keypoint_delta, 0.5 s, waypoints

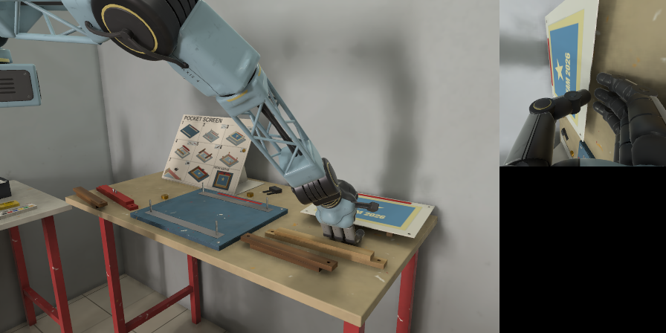R 266 383 914, 48 58 66, -33 82 -47, 6, tips 0 2 164, 30 33 178, 0 32 178, -30 32 178. Camera 433, -1 25 97, 100 2 0

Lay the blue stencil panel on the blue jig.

R500503500498505497502495503t500509496i500500500m500501501r500501501
